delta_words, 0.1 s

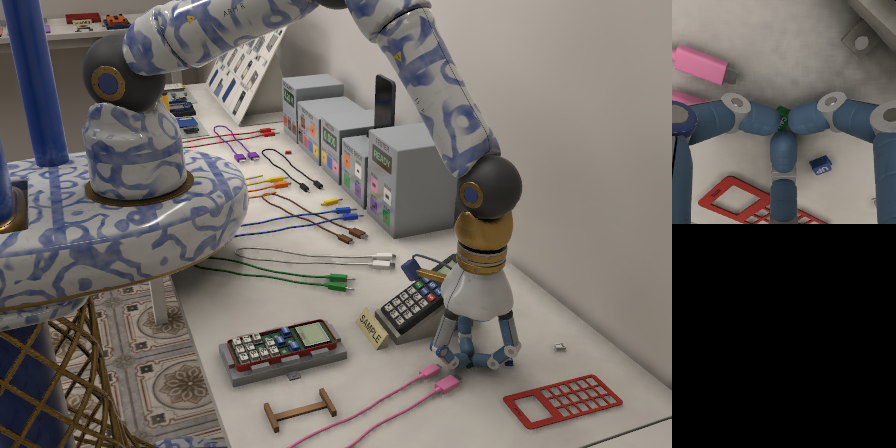R 178 563 715, 0 100 -1, 86 1 51, 8, tips 0 -12 132, 11 6 132, -11 6 132. Base. Camera 567, 0 45 89, 100 0 0

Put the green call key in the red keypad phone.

R left 1 up 3 tipaway 0 close 8t500506496i490495494m510495494 B500500500
